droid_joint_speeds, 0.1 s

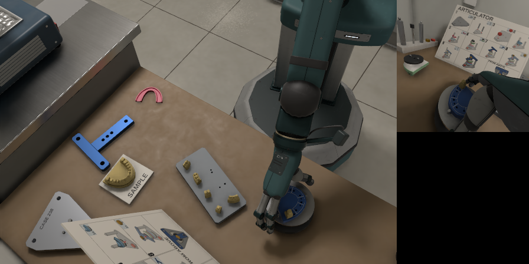R joints -4 32 102 4 34, 692 81 39, 15 35 -92, 93 -38 0, 96, tips 15 -24 117, 21 117 117, 4 117 119. Torso joints 491. Camera 987 71 797, -45 -27 -85, -39 92 -9

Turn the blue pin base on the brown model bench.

[-0.02, 0.06, -0.23, 0.36, -0.57, 0.00, 0.000, 0.000, 0.000, 0.000, 0.000, 0.000, 0.000, 0.000, 0.000, 0.000]
